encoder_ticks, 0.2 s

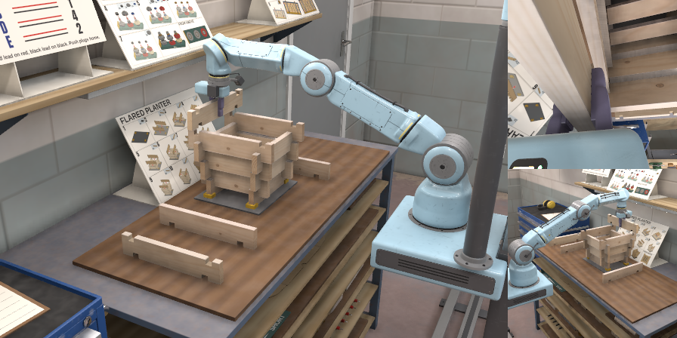R joints 0 59 8 29 -43 110 -121, 757 23 262, 3 0 -100, -100 0 -3, 16. Torso joints 579. Base. Camera -176 1486 795, 45 -81 -39, -88 -48 0
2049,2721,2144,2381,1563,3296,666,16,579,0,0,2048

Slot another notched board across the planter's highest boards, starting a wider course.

2050,2718,2148,2395,1570,3278,679,1,579,0,0,2048
